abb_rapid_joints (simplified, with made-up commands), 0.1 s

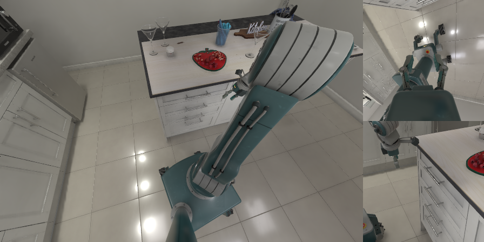R joints 55 15 114 24 60 -47, 312 -300 210, 23 28 -93, -34 -88 -35, 42. Base. Camera 3 124 708, 48 -22 -85, -42 -91 0
MoveAbsJ [55.5,14.6,114.0,23.9,59.7,-47.0], v10, fine, tool0;
g_MoveTo 41.8;
Set_base [0.0,0.0,0.0];

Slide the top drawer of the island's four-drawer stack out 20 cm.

MoveAbsJ [55.8,17.7,114.7,32.1,57.7,-46.8], v400, fine, tool0;
Set_base [0.0,0.1,0.0];
